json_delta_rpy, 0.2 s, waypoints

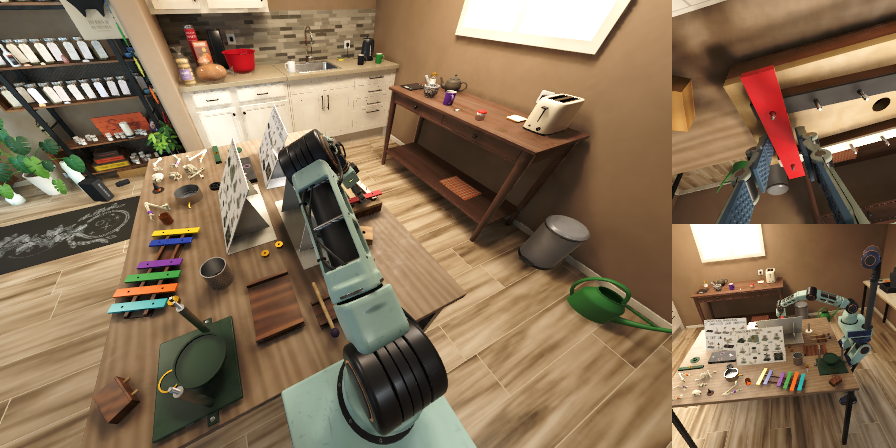R 644 -310 890, 0 -50 -87, 100 1 0, 34. Base. Camera -6 101 1493, 64 -29 -71, -42 -91 0

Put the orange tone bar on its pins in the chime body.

{"arm": {"position": {"x": 0.0, "y": 0.0, "z": 4.0}, "rotation": {"roll": 0.1, "pitch": 0.0, "yaw": 0.0}, "grip": 0.30}}
